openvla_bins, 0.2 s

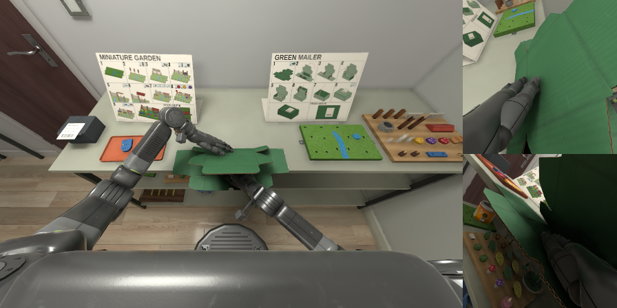R 8 118 684, -25 21 95, -54 -84 5, 30, tips 51 105 75, 27 145 95, 4 155 101, -18 145 97, -40 123 85. L -99 22 650, -2 79 61, -95 18 -26, 33, tips 56 -104 74, 29 -149 90, 5 -155 98, -17 -145 97, -40 -123 85. Base. Head 0 55. Camera 1383, 0 -55 -84

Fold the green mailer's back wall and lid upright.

128 128 128 128 128 128 40 127 128 128 128 127 129 128 127 129 128 128 129 128 128 128 127 131 132 128 128 128 51 127 128 128 128 128 128 128 128 127 128 128 128 128 128 128 128 128 128 128 128
